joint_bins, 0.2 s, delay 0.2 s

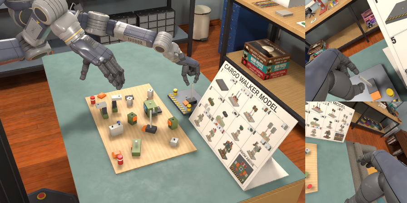R joints -66 83 51 102 -71 -97 -26, 483 -61 411, 0 0 -100, 100 0 0, 96, tips 15 -12 123, 21 106 124, 4 106 125, -13 107 122, -28 104 102. L joints 44 69 -82 49 40 -51 60, 685 426 132, 12 -8 -99, -75 -66 -4, 11, tips 15 -29 125, 15 -66 126, 7 -44 71, -10 -40 63, -22 -40 56. Torso joints 697. Base. Camera 827 -809 914, -20 78 -59, 97 25 -1

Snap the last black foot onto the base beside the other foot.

128 128 128 128 128 128 128 255 128 128 128 128 128 128 128 128 128 128 128 128 128 128 128 145 122 124 164 136 128 112 28 128 128 128 128 128 128 128 128 128 128 128 128 128 128 128 128 128 128 128
